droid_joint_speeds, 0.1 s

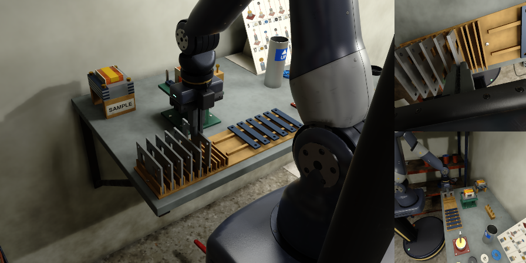R joints -3 28 110 0 42 3, 407 19 95, 0 0 -100, 0 -100 0, 5. Torso joints 525. Base. Camera -153 405 566, 67 -47 -58, -56 -83 1

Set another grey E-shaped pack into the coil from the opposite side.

[-0.19, -0.23, -0.18, -0.40, 0.48, 0.46, 1.00, -0.001, 0.000, 0.000, 0.00]
